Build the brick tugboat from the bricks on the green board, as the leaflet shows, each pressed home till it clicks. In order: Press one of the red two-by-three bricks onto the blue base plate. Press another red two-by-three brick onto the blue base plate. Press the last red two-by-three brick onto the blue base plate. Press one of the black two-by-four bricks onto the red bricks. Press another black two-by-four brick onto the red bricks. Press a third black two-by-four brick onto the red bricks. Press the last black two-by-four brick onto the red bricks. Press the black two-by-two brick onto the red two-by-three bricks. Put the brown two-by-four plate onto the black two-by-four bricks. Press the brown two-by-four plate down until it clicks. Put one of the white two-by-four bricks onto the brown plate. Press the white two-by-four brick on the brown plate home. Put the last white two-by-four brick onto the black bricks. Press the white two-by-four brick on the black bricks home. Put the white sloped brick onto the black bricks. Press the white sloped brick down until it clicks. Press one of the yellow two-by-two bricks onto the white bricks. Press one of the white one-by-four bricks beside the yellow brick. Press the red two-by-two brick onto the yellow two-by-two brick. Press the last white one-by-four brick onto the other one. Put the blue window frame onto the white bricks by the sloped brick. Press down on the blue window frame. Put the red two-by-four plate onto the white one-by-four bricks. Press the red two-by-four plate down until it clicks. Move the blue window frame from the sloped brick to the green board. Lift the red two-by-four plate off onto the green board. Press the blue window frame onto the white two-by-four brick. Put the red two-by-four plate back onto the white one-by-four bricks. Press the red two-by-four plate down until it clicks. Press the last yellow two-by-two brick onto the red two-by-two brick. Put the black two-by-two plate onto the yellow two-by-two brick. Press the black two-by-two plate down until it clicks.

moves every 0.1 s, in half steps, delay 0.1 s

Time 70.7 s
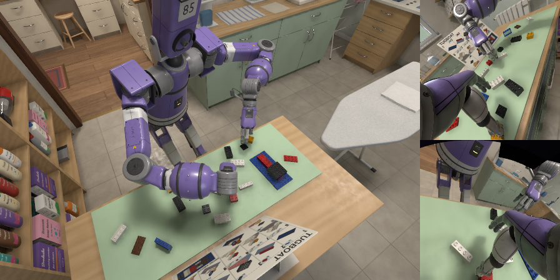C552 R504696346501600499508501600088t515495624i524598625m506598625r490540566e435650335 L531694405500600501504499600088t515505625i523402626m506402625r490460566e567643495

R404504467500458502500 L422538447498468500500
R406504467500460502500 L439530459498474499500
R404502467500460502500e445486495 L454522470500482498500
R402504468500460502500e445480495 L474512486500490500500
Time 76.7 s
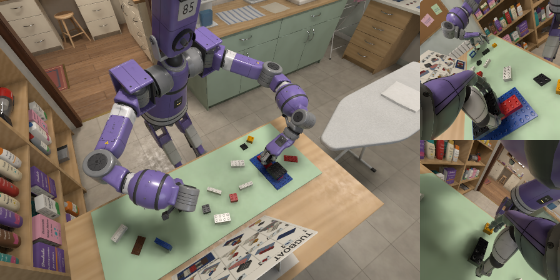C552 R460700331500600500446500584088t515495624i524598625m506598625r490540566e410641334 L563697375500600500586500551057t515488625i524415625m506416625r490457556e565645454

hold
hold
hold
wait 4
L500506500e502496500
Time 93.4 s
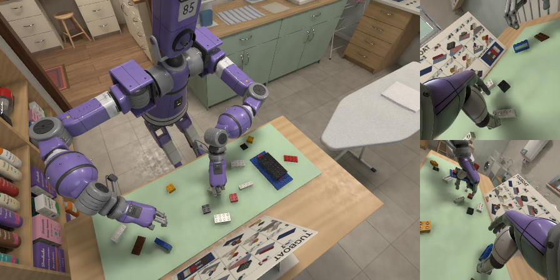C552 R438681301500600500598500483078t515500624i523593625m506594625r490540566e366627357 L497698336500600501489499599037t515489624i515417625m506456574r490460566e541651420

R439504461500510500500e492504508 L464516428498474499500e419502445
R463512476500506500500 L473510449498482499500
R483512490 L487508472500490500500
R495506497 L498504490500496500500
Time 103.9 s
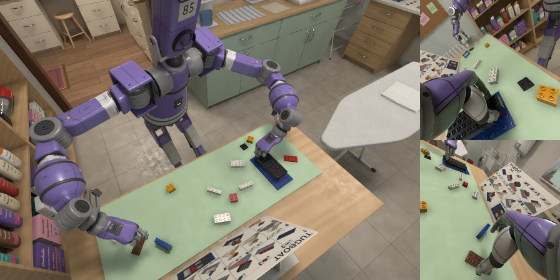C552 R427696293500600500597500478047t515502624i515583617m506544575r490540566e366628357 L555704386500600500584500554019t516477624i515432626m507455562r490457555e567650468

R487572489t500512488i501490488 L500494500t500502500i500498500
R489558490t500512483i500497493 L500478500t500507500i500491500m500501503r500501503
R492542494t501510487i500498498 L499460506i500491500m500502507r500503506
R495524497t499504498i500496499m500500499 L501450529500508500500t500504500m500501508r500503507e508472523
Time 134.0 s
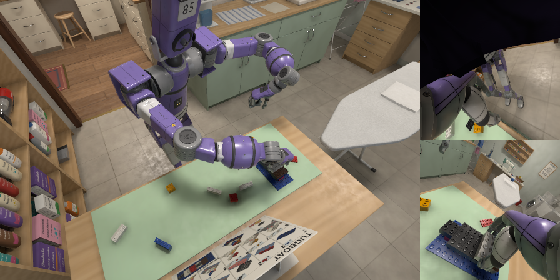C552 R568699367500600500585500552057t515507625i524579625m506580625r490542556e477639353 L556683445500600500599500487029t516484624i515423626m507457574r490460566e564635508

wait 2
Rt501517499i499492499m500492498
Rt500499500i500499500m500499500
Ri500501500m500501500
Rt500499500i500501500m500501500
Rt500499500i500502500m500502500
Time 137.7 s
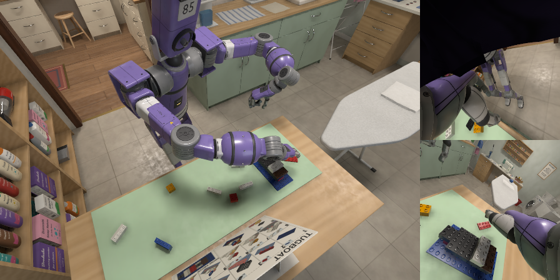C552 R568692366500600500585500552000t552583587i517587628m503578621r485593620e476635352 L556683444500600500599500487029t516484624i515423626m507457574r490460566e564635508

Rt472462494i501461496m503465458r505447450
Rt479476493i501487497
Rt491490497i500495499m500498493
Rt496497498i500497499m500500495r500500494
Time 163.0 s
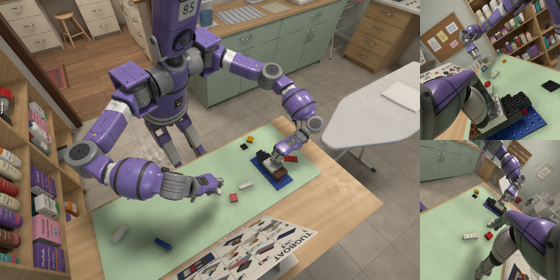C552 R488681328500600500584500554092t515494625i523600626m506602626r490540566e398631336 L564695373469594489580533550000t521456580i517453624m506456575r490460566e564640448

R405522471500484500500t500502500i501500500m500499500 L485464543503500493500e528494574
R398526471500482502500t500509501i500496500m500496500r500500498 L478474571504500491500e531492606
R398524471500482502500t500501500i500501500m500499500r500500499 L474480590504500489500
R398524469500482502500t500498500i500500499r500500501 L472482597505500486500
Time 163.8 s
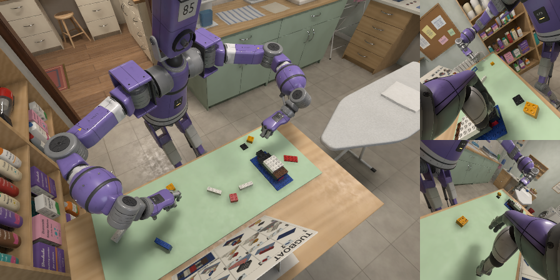C552 R445691315500600500568500574088t515496624i524598625m506598625r490540566e380632345 L555685406486599494584515552000t521456580i517453624m506456575r490460566e570633489

R400524468500482502500 L468484598507500488500
R400526470500482502500 L469486596507500486500
R400524470500482502500 L472486589505500488500
R400524470499484502500 L474488582506500490500
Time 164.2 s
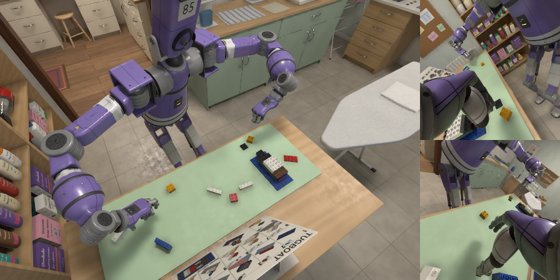C552 R427695310500600500559499581088t515495624i524598625m506598625r490540566e377632347 L549682423495600498585506553000t521456580i517453624m506456575r490460566e564630508

R402524470499484502500 L480500564504500493500
R411522472499484502500 L487510542503500495500
R431518479500488502500 L494512518
R451514483500490502500 L499506504502500500500
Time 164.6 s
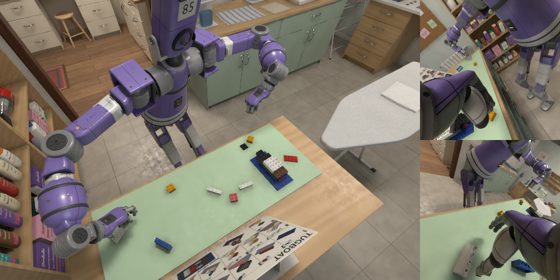C552 R408699304500600500550500587088t515495624i524598625m506598625r490540566e378633346 L546682435500600500585500553000t521456580i517453624m506456575r490460566e560630517

R475508491
R493502497
R500500500
hold
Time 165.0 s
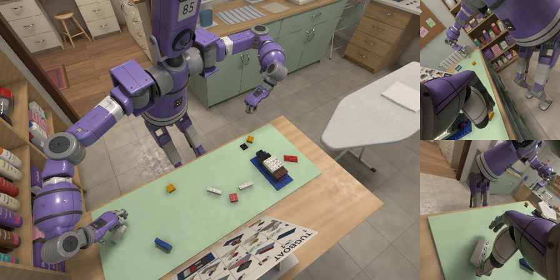C552 R403701303500600500547500588088t515495624i524598625m506598625r490540566e379633346 L546683435500600500585500553000t521456580i517453624m506456575r490460566e560630517

hold
hold
R501522498t500504500i500495500m500497500
R501542496t500506500i500493500m500495500
R501552496500500498500t500506500i500493500
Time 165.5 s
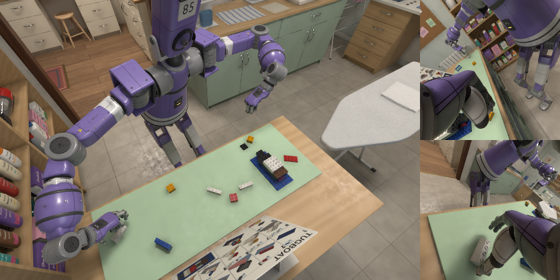C552 R403705302499600500547500588081t515499624i524594625m506596625r490540566e380635345 L546683435500600500585500553000t521456580i517453624m506456575r490460566e560630517

R501548498t500505500i500493501m500495500
R500530500t500506500i500493501m500495500
Rt500506500i500494500m500495500
Rt500505500m500495500
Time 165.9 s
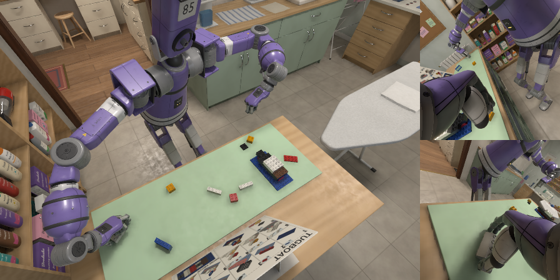C552 R403711302500600500547500588066t515506624i524585626m506590625r490540566e382637344 L546683435500600500585500553000t521456580i517453624m506456575r490460566e560630517

R500500500t500505500i500496500m500495500
Rt501500500i500499500m500495500
Rt500499500m500495500
Rm500495500
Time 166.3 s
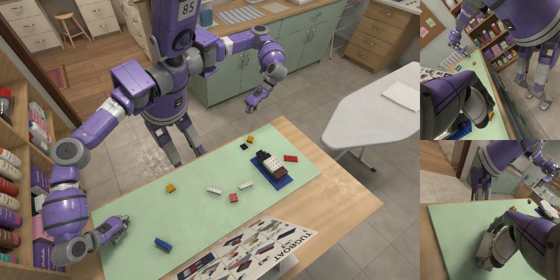C552 R403711302500600500547500588062t515506624i524584625m506583626r490540566e382637344 L546683435500600500585500553000t521456580i517453624m506456575r490460566e560630517

Rt500501500m500499500
Rt501514500i500495500m500496499r500500499
Rt501526498i499489500m500491498r500500497
Rt502533495i499485499m500485497
Rt502531495i499484498r500500497
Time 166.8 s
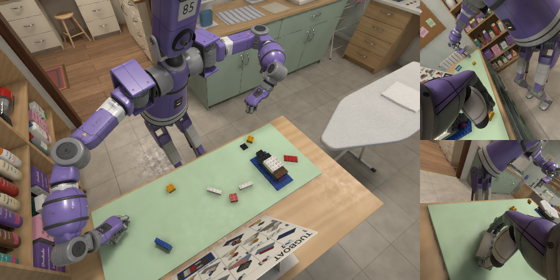C552 R403711302500600500547500588058t515510625i524583626m506583625r490540564e382637344 L546683435500600500585500553000t521456580i517453624m506456575r490460566e560630517

Rt502531494i499483497m500483496r500500497
hold
R500496500m499484496r500500497
R502476501
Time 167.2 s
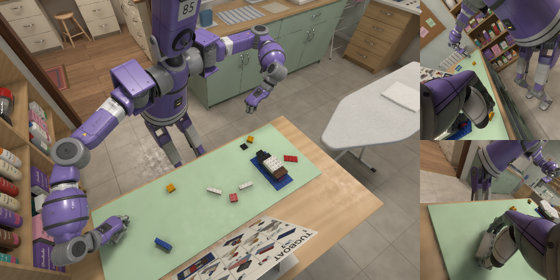C552 R403711302500600500547500588057t515509624i524582625m507582625r490540560e382637344 L546683435500600500585500553000t521456580i517453624m506456575r490460566e560630517

R512458505500502500500t502532494i498484498r500501497
R540458521500504500500
R572472536500508500500
R594482548500510500500r500501498
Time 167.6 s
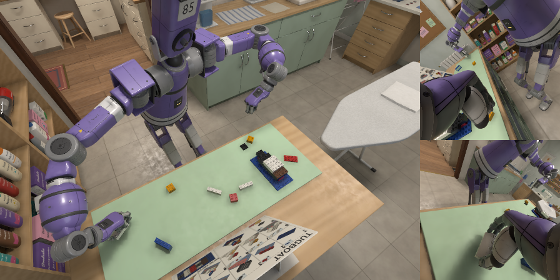C552 R411704306500600499550501587057t515509624i523582625m506582625r490541557e378634346 L546683435500600500585500553000t521456580i517453624m506456575r490460566e560630517

R598490551500510500500
R601492552500510500500
R603492552502510500500
R603490552501510498500
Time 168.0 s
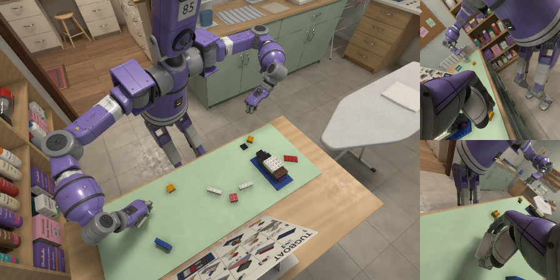C552 R431702316499600499555501583057t515509624i523582625m506582625r490542556e377633347 L546683435500600500585500553000t521456580i517453624m506456575r490460566e560630517

R603490552501510498500
R603490552501510498500
R603490552501510498500
R603492552500510498500e532508480
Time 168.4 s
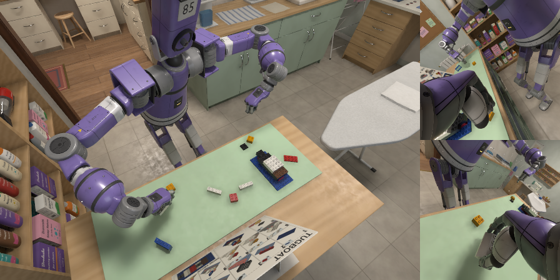C552 R452700326500600500561500579057t515509624i523582625m506582625r490542556e381635344 L546683435500600500585500553000t521456580i517453624m506456575r490460566e560630517

R601492552500510498500e542504476
R600490550500510500500
R601490552502510500500
R598490551500510498500
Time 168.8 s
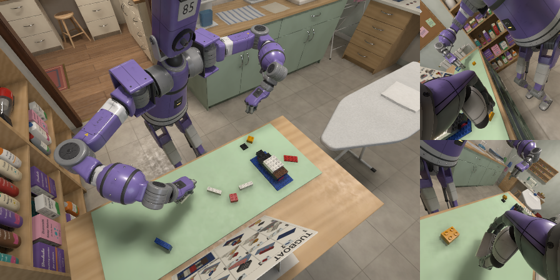C552 R472698337499600500567501575057t515509624i523582625m506582625r490542556e391637339 L546683435500600500585500553000t521456580i517453624m506456575r490460566e560630517

R598490551500510498500
R600490550500510498500
R600492550500510498500e577508480
R600490550500510498500e582504482
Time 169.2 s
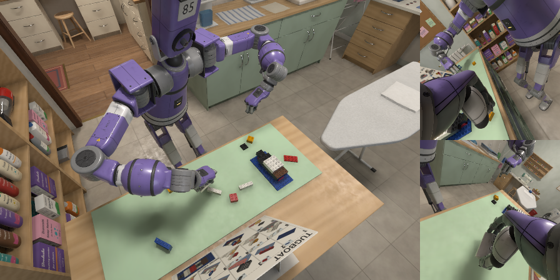C552 R493696347500600499572501570057t515509624i523582625m506582625r490542556e405639334 L546683435500600500585500553000t521456580i517453624m506456575r490460566e560630517

R601490552500510500500e587502485
R598492551502510500500e590506491
R598490551500510498500e594502496
R601490552500510498500e595500502
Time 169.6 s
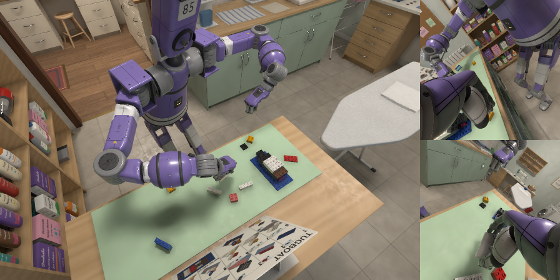C552 R513694358499600500576501565057t515509624i523582625m506582625r490542556e424640332 L546683435500600500585500553000t521456580i517453624m506456575r490460566e560630517

R600490550500510498500e596498508
R600490550500510498500e598498514
R601490552500510498500e597496520
R598490551500510498500e597494528
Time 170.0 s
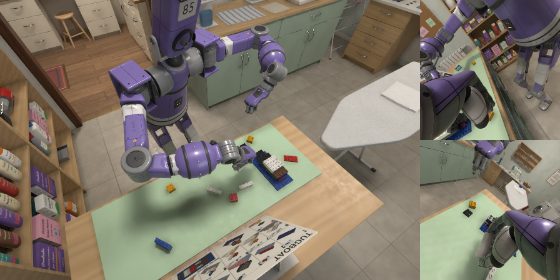C552 R534692368500600500581500559057t515509624i523582625m506582625r490542556e445639335 L546683435500600500585500553000t521456580i517453624m506456575r490460566e560630517

R598490551500510500500e595494535
R596492549500510498500e592494540
R591496546500510498500e584496544
R565506532t501532494m500485497r500501500
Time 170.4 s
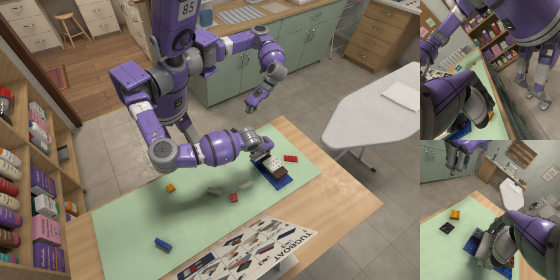C552 R553691378500600500585500553057t515509624i523582625m506582625r490542556e464638343 L546683435500600500585500553000t521456580i517453624m506456575r490460566e560630517

R539518517500504498500
R515520505 L500500500
R504508501
hold
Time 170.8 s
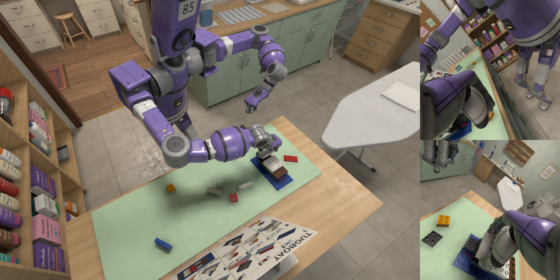C552 R559693381500600500585500552057t514510624i523582625m506582625r490543556e468640346 L546683435500600500585500553000t521456580i517453624m506456575r490460566e560630517

hold
hold
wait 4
R500506498
R499514496
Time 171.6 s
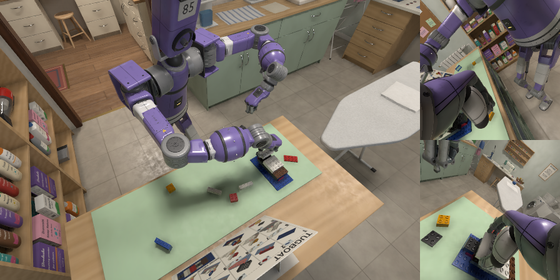C552 R558693381500600500585500552057t514510624i523582625m506582625r490543556e468640346 L546683435500600500585500553000t521456580i517453624m506456575r490460566e560630517

R499522494
R499526496
R501524496
R501516496
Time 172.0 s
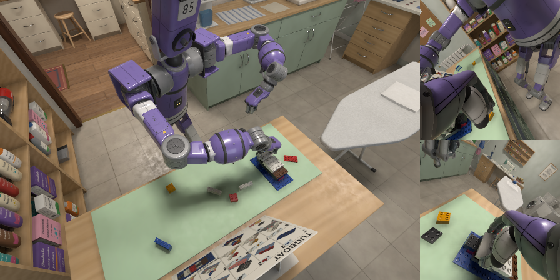C552 R558698380500600500585500552057t514510624i523582625m506582625r490543556e468643347 L546683435500600500585500553000t521456580i517453624m506456575r490460566e560630517

R501508498
hold
R505502503
R510502506
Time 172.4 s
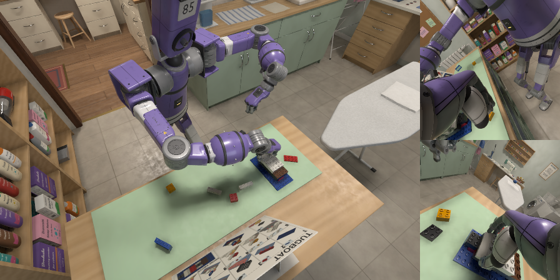C552 R559699379500600500585500552057t515510624i523582625m506582625r490543556e468643347 L546683435500600500585500553000t521456580i517453624m506456575r490460566e560630517

hold
hold
R498500499
R495502497
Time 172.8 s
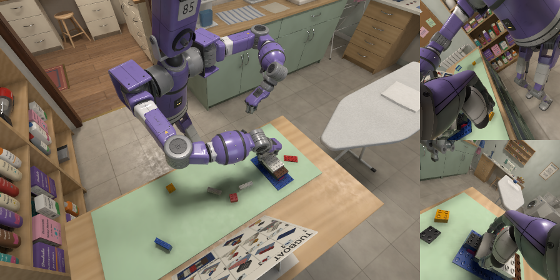C552 R560699380500600500585500552057t514510624i523582625m506582625r490543556e469643348 L546683435500600500585500553000t521456580i517453624m506456575r490460566e560630517

hold
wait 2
Rt501516499i500492500m500492499
Rt501500500i500499500m500499500
Rt500499500i500501500m500501500
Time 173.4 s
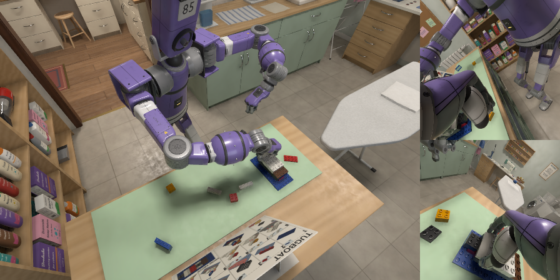C552 R559699380500600500585500552059t514509625i524583625m506583625r490543556e469643347 L546683435500600500585500553000t521456580i517453624m506456575r490460566e560630517

Rt500499500i500501500m500501500
Rt500499500i500502500m500502500
Rt500498500i500503500m500503500
Rt500493500i500508500m500508500r500498504
R500500500t500495500i500506500m500506500r500499505
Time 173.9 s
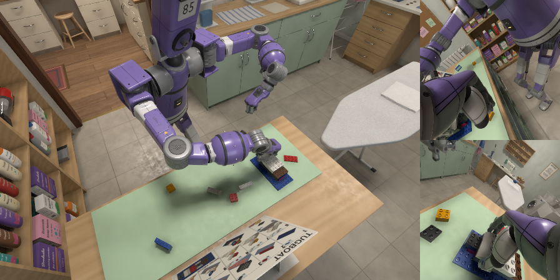C552 R559700380500600500585500552068t514505624i524588625m506588625r490542557e468644347 L546683435500600500585500553000t521456580i517453624m506456575r490460566e560630517

Rt501497500r500499505
Rr500499506
hold
Rr500499504
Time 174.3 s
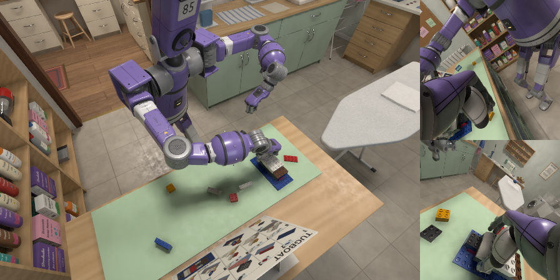C552 R559700380500600500585500552075t515502624i524591625m506592625r490541564e468644347 L546683435500600500585500553000t521456580i517453624m506456575r490460566e560630517

Rt500501500
hold
R500494500
R500482500
R500470500
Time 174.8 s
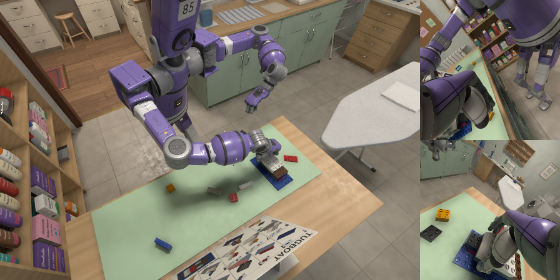C552 R559699380500600500585500552074t515502624i524591625m506592625r490540566e468643347 L546683435500600500585500553000t521456580i517453624m506456575r490460566e560630517

R500462500
R500466500
R500482500
R500496500500500502500
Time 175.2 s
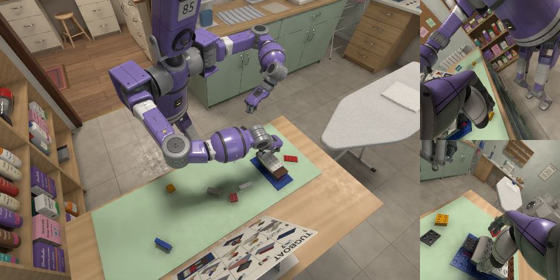C552 R559692380501600500585500552074t515502624i524591625m506592625r490540566e468640347 L546683435500600500585500553000t521456580i517453624m506456575r490460566e560630517

hold
hold
Rt505502501i500503500
Rt531520499i501515497m500510500r500499507
